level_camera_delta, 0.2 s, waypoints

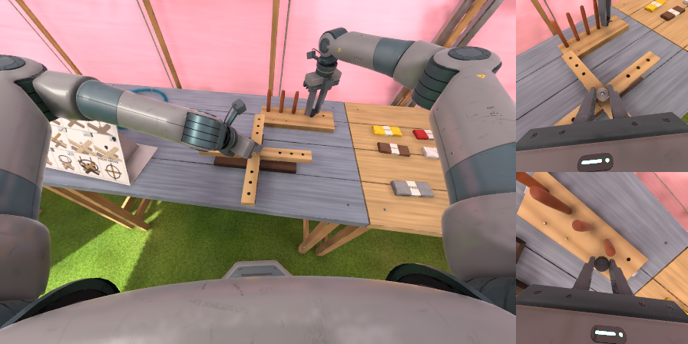R 239 502 656, 0 100 0, 93 0 38, 34. L -10 459 417, 41 74 53, 79 0 -61, 28. Base. Camera 578, 0 83 56, 100 0 0

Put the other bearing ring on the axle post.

R500500500500500500466 L500509500500500500490 B500500500
